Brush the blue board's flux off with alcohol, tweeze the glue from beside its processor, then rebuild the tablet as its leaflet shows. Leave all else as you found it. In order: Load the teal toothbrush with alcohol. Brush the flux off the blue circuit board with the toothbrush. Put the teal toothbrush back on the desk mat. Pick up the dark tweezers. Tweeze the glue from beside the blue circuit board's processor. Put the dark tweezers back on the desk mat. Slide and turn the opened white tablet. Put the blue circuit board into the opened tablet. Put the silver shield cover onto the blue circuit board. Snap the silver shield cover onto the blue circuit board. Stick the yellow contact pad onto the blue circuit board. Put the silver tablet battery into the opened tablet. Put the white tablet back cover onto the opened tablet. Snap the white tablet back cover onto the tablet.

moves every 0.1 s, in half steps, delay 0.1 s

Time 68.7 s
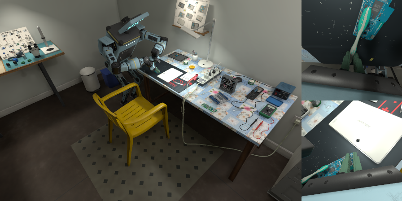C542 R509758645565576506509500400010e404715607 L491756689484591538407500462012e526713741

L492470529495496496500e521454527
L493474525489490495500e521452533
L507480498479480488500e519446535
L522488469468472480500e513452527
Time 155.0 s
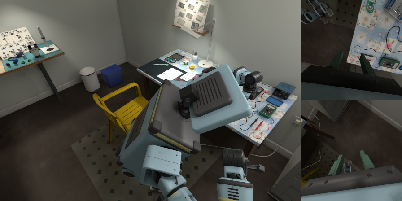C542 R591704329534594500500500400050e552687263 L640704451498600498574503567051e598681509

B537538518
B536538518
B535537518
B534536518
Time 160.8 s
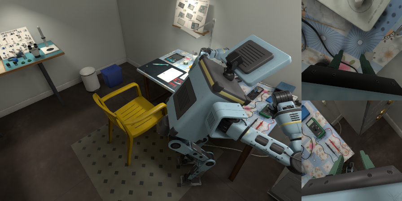C542 R676704411534594508523500403050e653687338 L685757614499600498553502585051e611689602

hold
L499504502
L499506502502500501500
L498508501
L498508499
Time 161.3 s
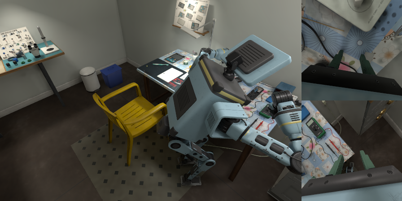C542 R676704411534594508523500403050e653687338 L685758615499600499553502585051e611689602

L500508500
L500500500
hold
hold
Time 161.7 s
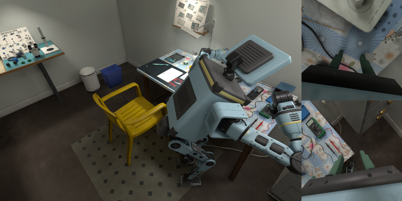C542 R676704411534594508523500403050e653687338 L685759615499600499553501585051e611689602

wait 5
L501502498
L501504498
hold
L501504502498502499500
L504506507498506499500
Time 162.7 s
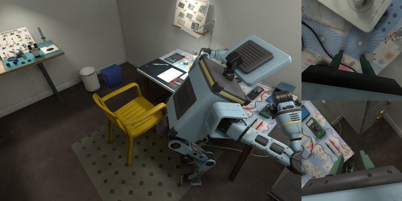C542 R676704411534594508523500403050e653687338 L685759615499600499553501585051e611689602

L505506512498510499500
L504504516498514499500
L505504520500518500500
L504504522499522502500
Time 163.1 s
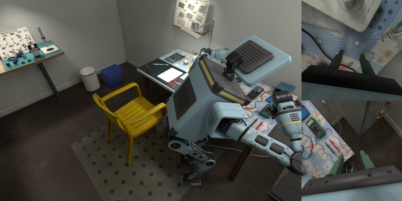C542 R676704411534594508523500403050e653687338 L686759617500600498560502580051e612689602

L504504522499522502500
L506504523500522500500
L510506522502518501500
L515504521502510501500
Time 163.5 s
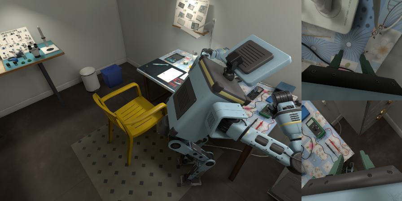C542 R676704411534594508523500403050e653687338 L687759621499600498572502569051e614690601

L520504518500504500500
L520504516500502500500
L522504517
L523502515
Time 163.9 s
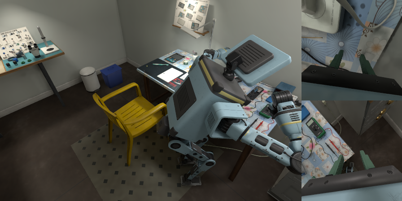C542 R676704411534594508523500403050e653687338 L690759625499600498575502566051e619692600

L519502512
L514502508
L508502507
hold
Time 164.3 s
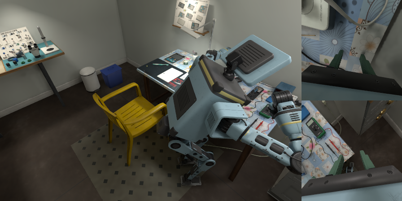C542 R676704411534594508522500403050e653687338 L694759627499600498575502566051e624693597

L502502501
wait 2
L502502501
L503504503
L505502504
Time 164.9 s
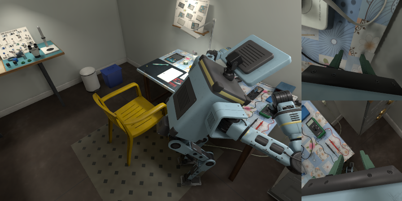C542 R676704411534594508523500403050e653687338 L694759627499600498575502566051e625693597

L505502504
L505502504
L505504504
L503502503
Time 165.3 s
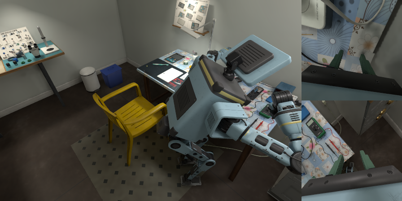C542 R676704411534594508522500403050e653687338 L695759628499600498575502566051e626693596

L503502503
L503502503
hold
hold
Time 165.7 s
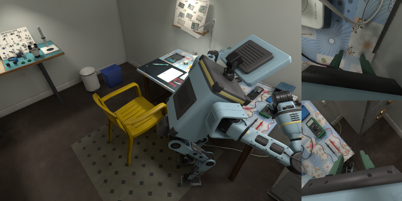C542 R676704411534594508522500403050e653687338 L695759628499600498575502566051e627693596

L500500500
L498496499
L495488496
L495472494
L495462496502504499496
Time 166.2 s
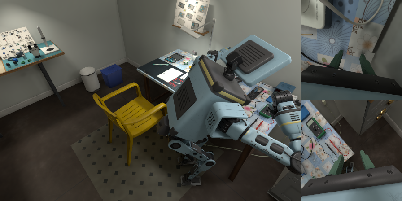C542 R676704411534594508522500403050e653687338 L695758628499600498575502566051e626693596

L501466502507520496500
L508474507511536491500
L512482510514544489500
L511486512517546490500
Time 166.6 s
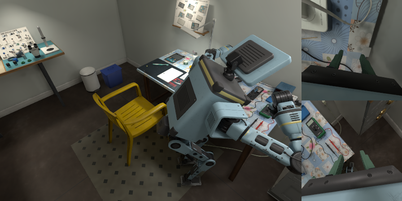C542 R676704411534594508522500403050e653687338 L695751628503600503583496555051e622690599

L513494512519548491500
L513500514521548494500
L512506516524546497500
L514508515525544499500
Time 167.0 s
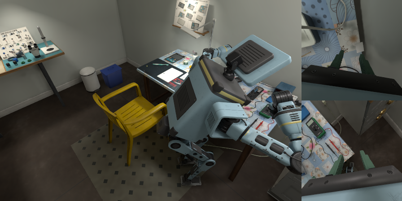C542 R676704411534594508523500403050e653687338 L698749631513598515597484521047e617689600

L514510515525544499500
L514510515527544500500
L512512516527544500500
L514510515525544499500
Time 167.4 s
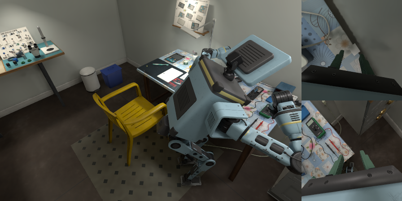C542 R676704411534594508523500403050e653687338 L701751634521593529597483485047e615690601

L515510513525544499500
L515510513527544500500
L515510513528544498500
L515510513525544499500
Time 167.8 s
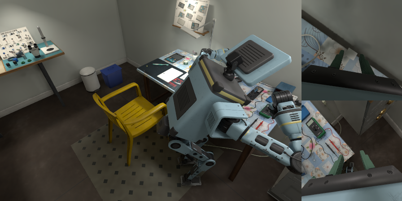C542 R676704411534594508523500403050e653687338 L704753637533586539586490451047e612690602

L512508510521538500500
L508506507517528499500
L505502504509514498500
hold
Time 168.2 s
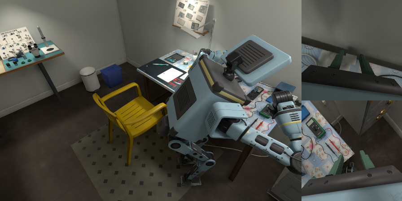C542 R676704411534594508523500403050e653687338 L707755640545579542569499428047e609690602

L502500501500500500500
hold
L500502500500500500497
L502508501500502500496
L506514502e513498498
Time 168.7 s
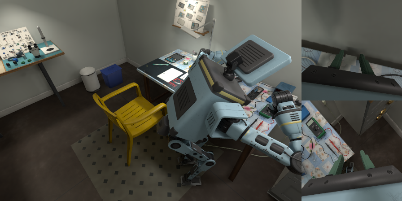C542 R676704411534594508522500403050e653687338 L707755640545579542568500426047e609691602

L506516500
L504512499
hold
hold
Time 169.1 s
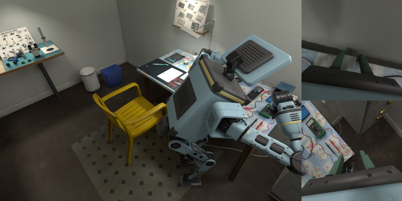C542 R676704411534594508523500403050e653687338 L708758640546579542567500426043e611691602

L500500500498500499497
hold
L500500500500500500497
hold
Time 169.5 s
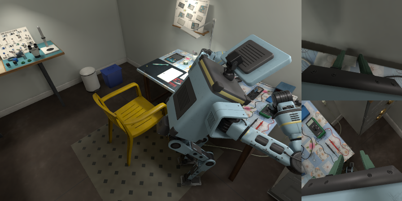C542 R676704411534594508523500403050e653687338 L708758640546579541567500426040e611691602

L500500500500500500497
hold
hold
L500500500500500500496
L500500500500500500508
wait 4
L500494500
L498488499
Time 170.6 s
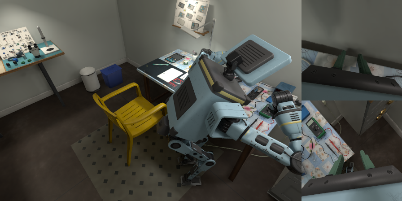C542 R676704411534594508522500403050e653687338 L708758640546579541567500426037e611691602

L495484496
L490482491
L484476485
L478474481
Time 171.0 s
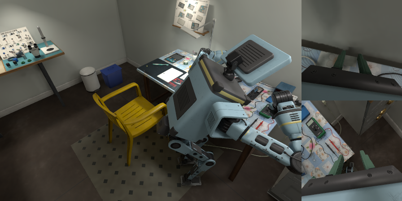C542 R676704411534594508523500403050e653687338 L707754638546579541567500426037e609689603

L480476482
L486482485
L492490491
hold
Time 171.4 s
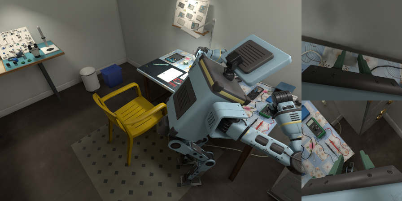C542 R676704411534594508523500403050e653687338 L703750635546579541567500426037e604687604

hold
hold
L501484498
L503466490
L508454465500496500500
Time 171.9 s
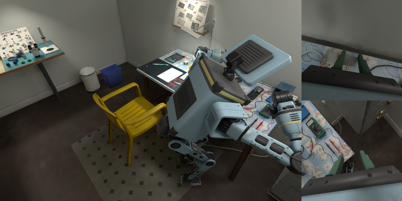C542 R676704411534594508522500403050e653687338 L703748635546579541567500426037e603686604

L516452438500492500500
L523458413500490500500
L528468396500490500500
L530476390501488502500
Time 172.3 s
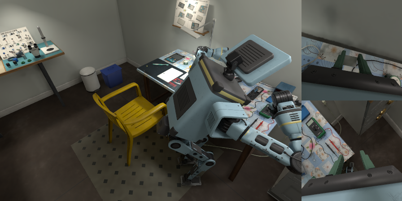C542 R676704411534594508522500403050e653687338 L706738622544579543570499429037e605685604

L530478390499488502500
L528476389500488500500e566508480
L528476389500488500500e574504474
L529476388502488501500
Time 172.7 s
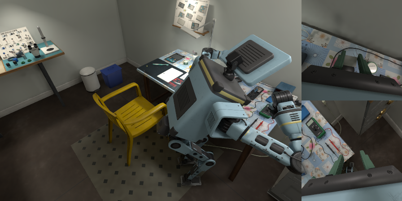C542 R676704411534594508523500403050e653687338 L712733598540579547576500435037e617688600

L529478388502488501500
L528476389500488500500
L528476389500488500500
L529478388500488500500
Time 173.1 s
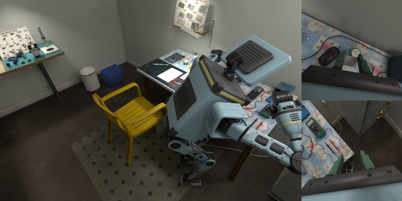C542 R676704411534594508522500403050e653687338 L717728577536578551581500442037e636690591

L529478388500488500500e585496425
L528476389500490500500e579476421
L528476389500490500500e575452416
L528476389501488498500e568434409
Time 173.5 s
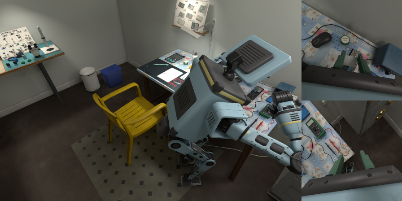C542 R676704411534594508522500403050e653687338 L723723549531579554587500450037e654688576

L528476389501488498500e560424401
L528476389500488500500e550422392
Re500500500 L528476391500490500500e540428385
L525476401500490500500e527440387
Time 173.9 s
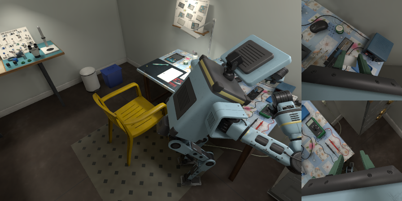C542 R676704411534594508523500403050e653687338 L729718525526578557591501458037e667673554

L521480414498492499500e521468400
L517486436499494498500
L510494459501496498500
L506496481500498500500
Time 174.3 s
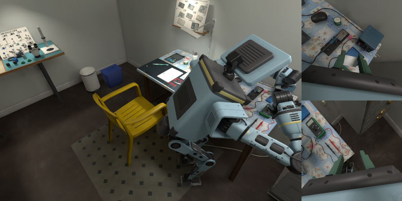C542 R676704411534594508522500403050e653687338 L734713506522578558593500464037e672665533

hold
hold
hold
B499499500
B496497500
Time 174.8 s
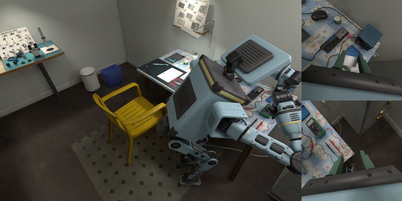C542 R676704411534594508523500403050e653687338 L734713504521578558594500465037e672665530

B492495500
B487492500
B483488500
B479485501
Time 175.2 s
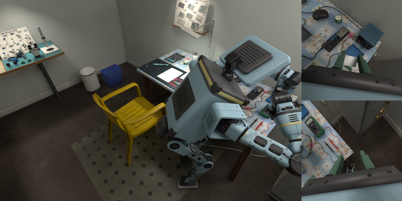C542 R673704409533594508522500403050e650687336 L732713502521578558594501465037e669665527

B475483501
B471481501
B468478500
B464475500
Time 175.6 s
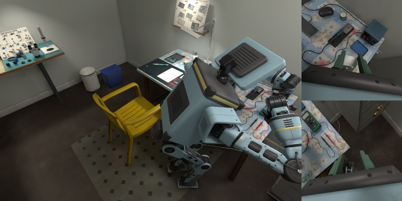C542 R663704402533594508523500403050e640687328 L721713494521578558594501465037e658666520

B461473501
B457471501
B454469501
B452467501
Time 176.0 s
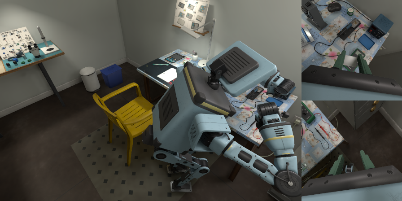C542 R646704390533594508523500403050e623687316 L704713483521578559594501465037e642665508

B450466501
B448465501
B446463501
B445462501
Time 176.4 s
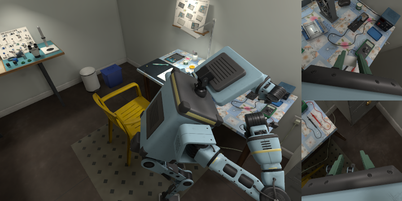C542 R625704375533594508523500403050e602687301 L683713468521578559594501466037e620666493

B444461501
B443461501
B442461501
B442461501
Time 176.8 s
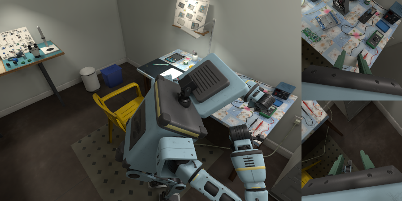C542 R601704358533594508523500403050e579687284 L658713450521578559594500466037e596665476

B442460501
B443460501
B444461501
B445463501
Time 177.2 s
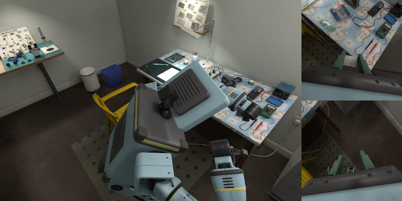C542 R576704340533594508524500403050e554687266 L633713433521578559594500466037e571665458

B446464501
B448464501
B450465501
B452467501
